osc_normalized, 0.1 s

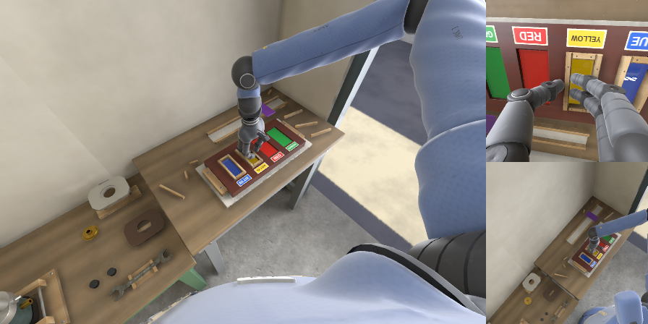R 670 -190 66, 5 -10 -99, -43 89 -11, 9, tips 0 -17 176, 15 15 178, -15 16 178. Base. Head -13 53. Camera 130 -22 744, 58 -13 -80, -23 -97 0

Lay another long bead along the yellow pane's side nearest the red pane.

[0.000, 0.000, 0.000, 0.000, 0.000, 0.000, 0.85, 0.000, 0.000, 0.000, 0.000, 0.000, 0.000, 0.000, 0.000, 0.000, 0.000, 0.000, 0.000, 0.000, 0.000]
